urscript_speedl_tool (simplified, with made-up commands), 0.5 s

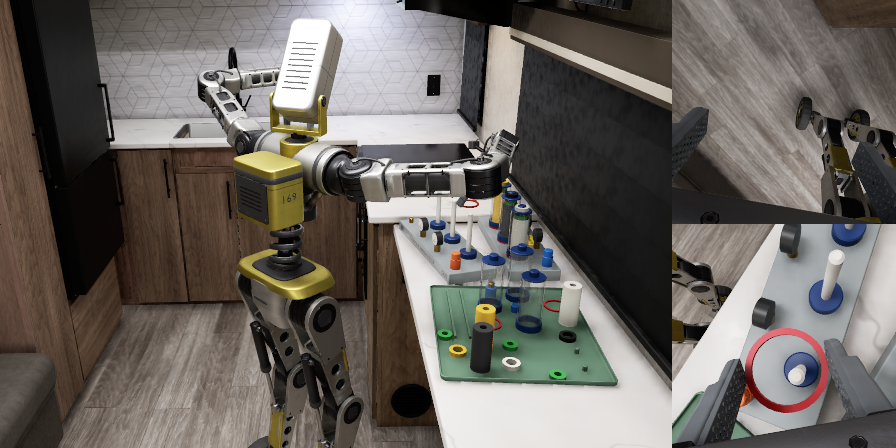R 368 646 1748, -35 87 34, 71 1 70, 60. L -136 567 2191, 0 100 0, 68 0 -74, 110. Base. Camera 862, -1 38 93, 100 1 0

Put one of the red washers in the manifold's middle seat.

right: speedl(in_tool([0.121, 0.109, 0.093, 0.21, 0.01, -0.36]), a=5)
right: rq_move(138)
left: speedl(in_tool([0.000, 0.000, 0.000, 0.00, 0.00, 0.00]), a=5)
left: rq_move(0)
set_base([0.000, 0.000, 0.000])
